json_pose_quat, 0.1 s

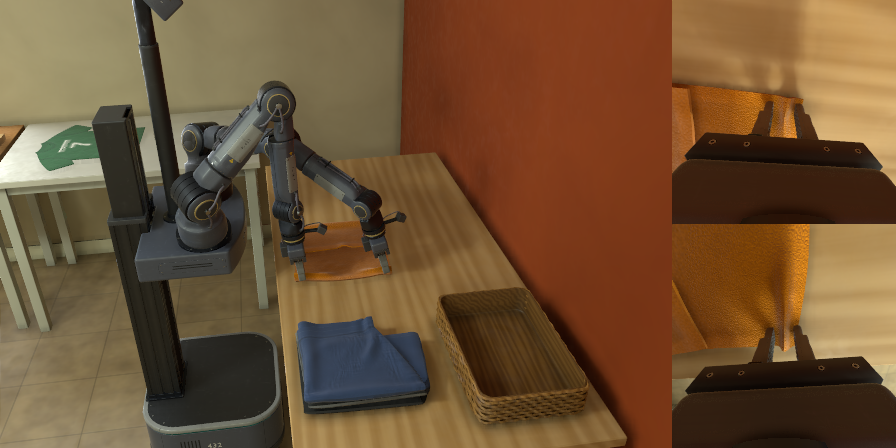R 334 -189 16, 12 0 -99, 0 -100 0, 27. L 587 -192 17, 24 0 -97, 0 -100 0, 30. Base. Camera 256 -1776 1111, 10 86 -50, 99 -13 -3
{"right": {"position": [0.334, -0.189, 0.016], "rotation": [0.001, -0.998, 0.002, -0.061], "gripper": 0.027}, "left": {"position": [0.587, -0.192, 0.017], "rotation": [0.000, 0.992, 0.002, 0.123], "gripper": 0.030}, "base": [0.000, 0.000, 0.000]}

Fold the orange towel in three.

{"right": {"position": [0.334, -0.184, 0.012], "rotation": [0.001, -0.998, 0.000, -0.061], "gripper": 0.018}, "left": {"position": [0.587, -0.187, 0.015], "rotation": [-0.001, 0.992, 0.002, 0.122], "gripper": 0.024}}
